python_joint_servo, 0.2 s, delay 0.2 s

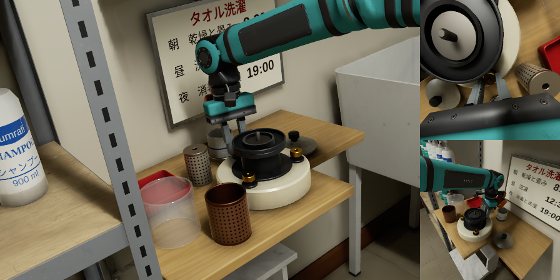R joints -3 17 90 3 80 25, 790 57 74, -13 5 -99, 38 93 -1, 25. Camera 59 667 518, 74 -54 -40, -64 -75 -16
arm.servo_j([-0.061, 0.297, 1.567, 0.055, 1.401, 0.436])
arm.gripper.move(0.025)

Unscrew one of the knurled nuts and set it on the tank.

arm.servo_j([-0.103, 0.296, 1.569, -0.063, 1.394, -0.469])
arm.gripper.move(0.016)
